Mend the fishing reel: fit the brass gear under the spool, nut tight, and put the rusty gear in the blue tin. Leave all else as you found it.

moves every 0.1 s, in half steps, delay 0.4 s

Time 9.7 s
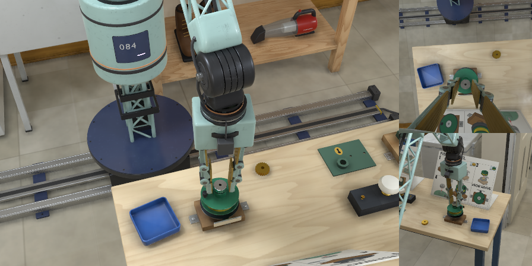C548 R507729417500600500600500493039e473571503

R500500500500578500500
R500500500500580500500
R500500500500580500500
R500502500500578500500
R500500500500578500500
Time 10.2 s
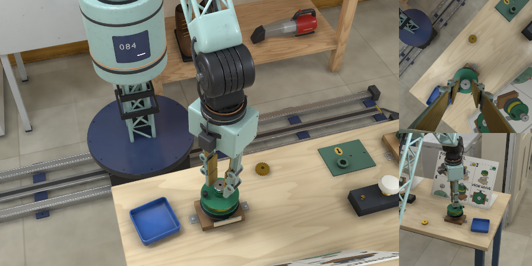C548 R507729417500600500567500426039e473571502

R500500500500580500500
R500500500500580500500
R500500500499578499500
R500500500500570500500
R500500500500554500500
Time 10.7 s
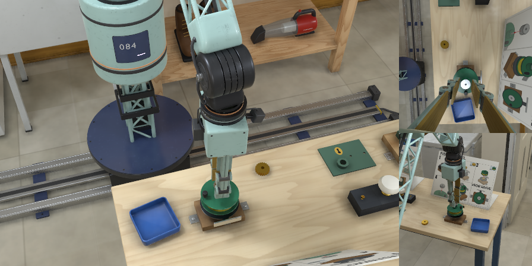C548 R507729417500600500497500400039e473572502

R501502499500534500500
R500500500500514500500
hold
hold
R500500500500500500483
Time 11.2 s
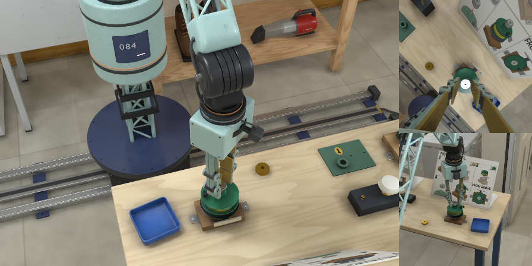C548 R507729416500600500439500421039e472572502

hold
hold
hold
hold
hold
R500500500500500500491
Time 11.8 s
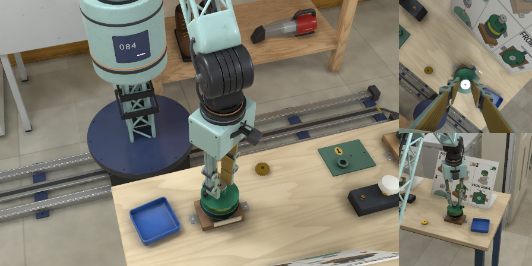C548 R507729416500600500436500423030e472572502

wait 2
R500500500500474500500
R500500500500448500500
R500500500500432500500
R500500500500424500500
R500500500500422500500
R500500500500422500500
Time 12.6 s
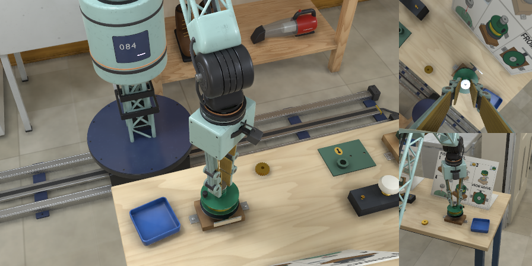C548 R507729416500600500447500415029e472572502

R500500500500422500500
R500500500500420500500
R500500500500420500500
R500500500500420500500
R500500500500420500500
